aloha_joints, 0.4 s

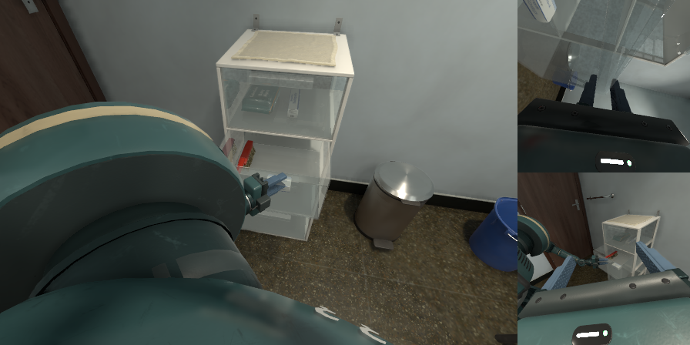R joints 47 32 -19 113 -66 67 -39, 412 -48 559, -2 100 -7, 99 3 13, 110. L joints -40 47 1 108 -101 -28 55, 391 421 184, 99 7 -8, 8 1 100, 26. Torso joints 196. Camera 75 68 679, 40 59 -70, 83 -56 0
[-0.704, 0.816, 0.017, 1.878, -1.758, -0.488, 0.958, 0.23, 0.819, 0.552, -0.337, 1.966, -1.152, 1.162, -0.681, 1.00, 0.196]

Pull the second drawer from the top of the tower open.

[-0.876, 0.714, -0.012, 2.038, -1.802, -0.559, 0.844, 0.00, 0.820, 0.553, -0.338, 1.967, -1.153, 1.161, -0.680, 1.00, 0.196]
